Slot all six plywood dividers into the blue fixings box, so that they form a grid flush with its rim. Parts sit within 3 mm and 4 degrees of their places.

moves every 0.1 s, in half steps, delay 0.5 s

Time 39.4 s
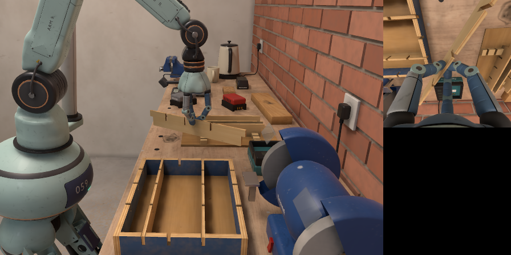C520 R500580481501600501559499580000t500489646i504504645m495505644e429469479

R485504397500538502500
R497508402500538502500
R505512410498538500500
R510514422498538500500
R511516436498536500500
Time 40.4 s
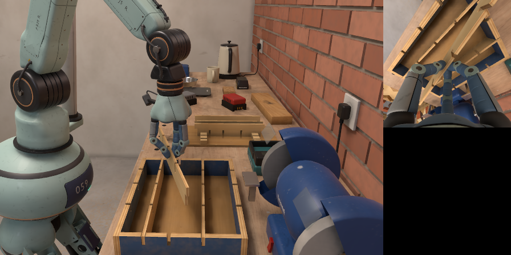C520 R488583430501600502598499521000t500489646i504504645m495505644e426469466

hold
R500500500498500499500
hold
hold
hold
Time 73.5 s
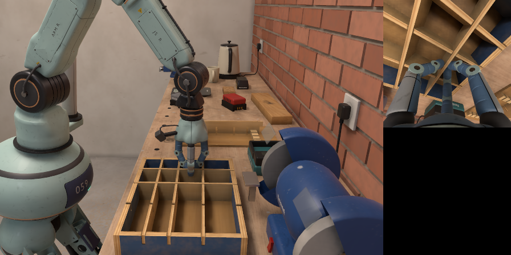C520 R499604451499600502502498600007t500484647i507505646m491505645e443477467

R502482500i503501501m496501501
R500464500m495501501
R499448504498500499500m499501500
R503436512499500494500t500501500i499499500m502499500
R509430529497500486500t500506497i492495496m509495496
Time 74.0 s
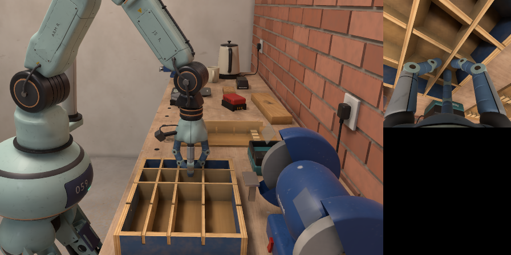C520 R499604452499600502502498600020t500480647i514509646m486509646e443477467

R516430548496500476500t500503500i497498500m504498500
R521442569497500470500t500507497i491495495m509495495
R526454584498500467500t500498501i502501501m499501501
R530468591502500467500t500499501i502501501
R531478595507498468500
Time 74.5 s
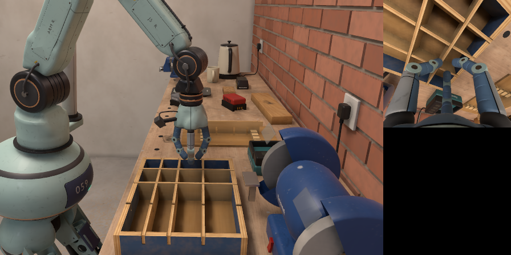C520 R499593453501600501502499600023t500481647i517510647m482510647e436473469

R531486595509498471500
R534492599510498475500
R534498599512498481500
R536502598513498487500
R536502598513498493500
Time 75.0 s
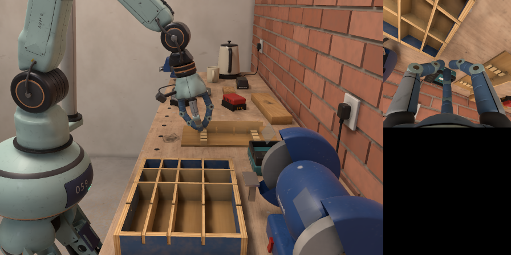C520 R506579472528596498502501600012t500485646i512507645m488507645e420465477

R536504598512496499500
R536506598510496506500
R536508598507498513500
R538514598502498518500
R537520594499498521500
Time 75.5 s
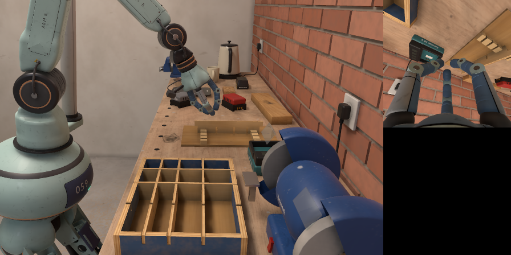C520 R516576499547588507500492600015t500484647i514508646m487508646e421466481

R533526585498500525500
R530532573494500528500
R524538558491500529500
R519542545489500529500
R513540530488500528500
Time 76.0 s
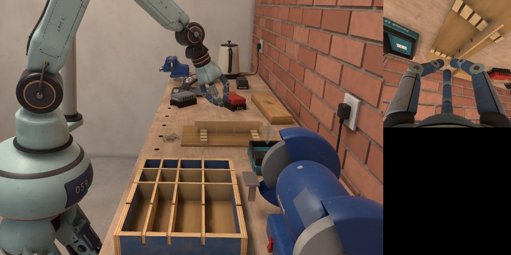C520 R525578526540591514499485599015t500484647i514508646m487508646e434472490

R508538517488500526500
R504530507492500518500
R502522501
R502510500500500502500
hold
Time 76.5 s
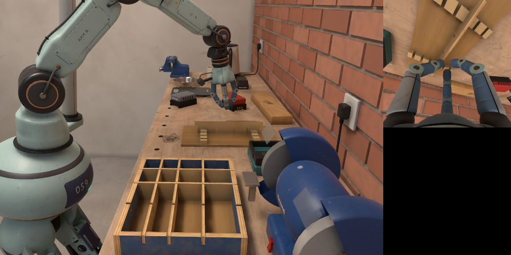C520 R532587544514599506503493600015t500484647i514508646m487508646e453488504

hold
hold
hold
R498516500
R498534500
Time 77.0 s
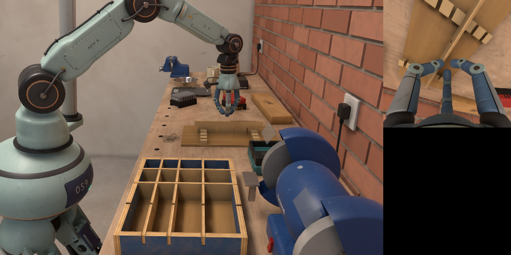C520 R533594546500600500503500600015t500484647i514508646m487508646e461498509

R500536502
R500530500
R500522500
R500514500t500505500i496498500m504498500
R500510500
Rt500505500m504498500
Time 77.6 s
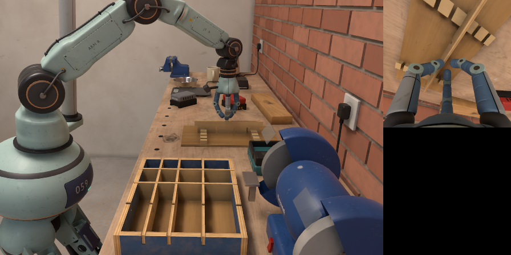C520 R533599547500600500503500600015t500484647i514508646m487508646e462500510

R500504500t500500499i496497500m504497500
Ri496497500m504497500
Ri496497500m504497500
Ri495497500m500499500
Rt500506498i494496496m507495496
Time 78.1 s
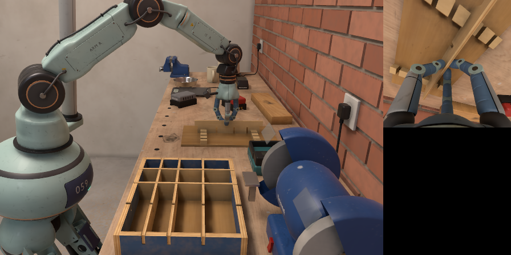C520 R533604547500600500503500600010t500487647i511507647m489507647e464502510

Rt500518491i480488485m521487485
R502498500t500528482i470481470m532481470
R500490500t500530479i467480466m534480465
R500480500
R500466502t500529480
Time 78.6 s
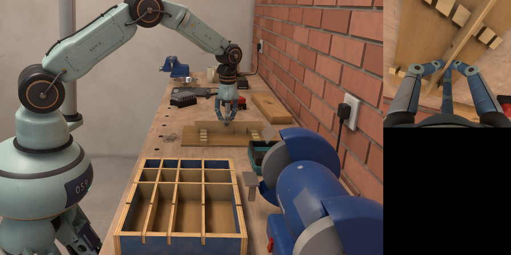C520 R533604547500600500503500600006t500485647i507505648m492505647e464502510

R500454502m533480467
R500448500
R500450498
R500460500
R500474500
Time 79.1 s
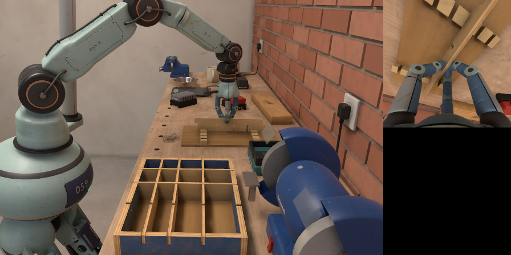C520 R533601546500600500503500600000t500488646i505504645m495504645e463501510

R500488500498500500500
hold
hold
hold
hold
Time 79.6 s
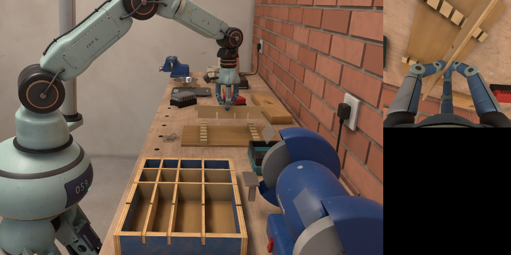C520 R533589547500600501503499600000t500488646i505504645m495504645e460497509

R498490499500514500500
R497480495500528500500
R496478491500536500500
R495482489500538500500
R492486485500538502500
R492486483500536502500
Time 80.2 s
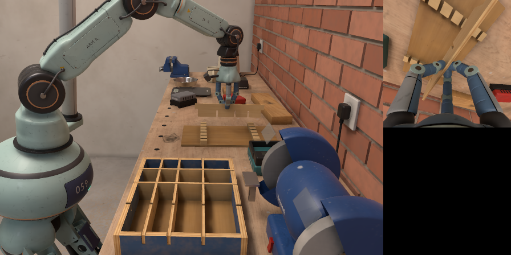C520 R533588546500600500504500600000t500488646i505504645m495504645e460496509

R491486480500536500500
R488488476498538500500
R488488474498538500500
R487490472500536500500
R487490470500538500500
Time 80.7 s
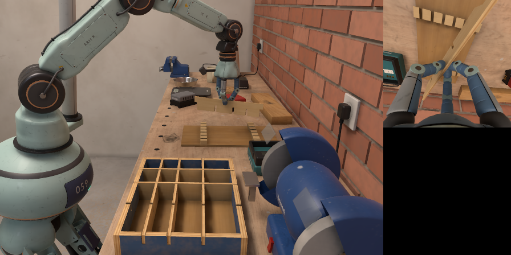C520 R531583544499600500538500593000t500488646i505504645m495504645e458493507

R484492467500538500500
R481492465498538500500
R481492463499538502500
R481494463500536502500
R480494462500536500500
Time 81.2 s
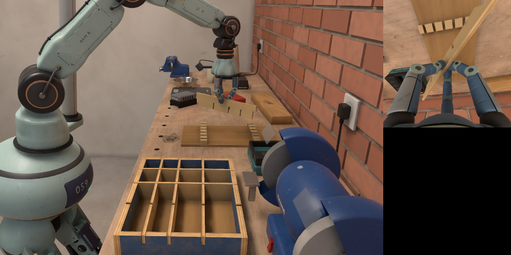C520 R528579537499600500568501574000t500488646i505504645m495504645e454488503

R480494462498538500500
R480496462498538500500
R478498462498536500500
R477496462498538500500
R478498462500538500500
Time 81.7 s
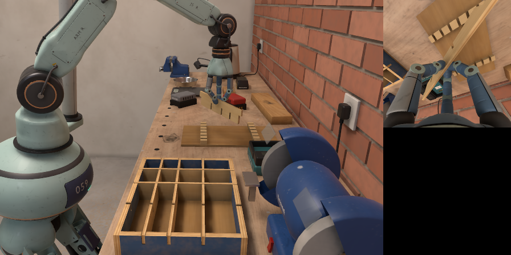C520 R523578527499600500589501545000t500488646i505504645m495504645e450483497

R478498462500536500500
R477498462498536500500
R477500462498538500500
R478500462498538500500
R478500460498538500500
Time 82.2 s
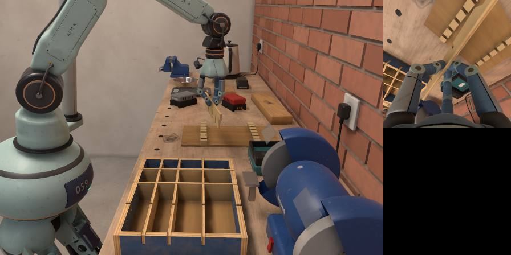C520 R517577516498600499600502510000t500488646i505504645m495504645e444478492

R478498462498536500500
R478498462498536500500
R478500462500538500500
R480500462500538500500
R480500462498536500500
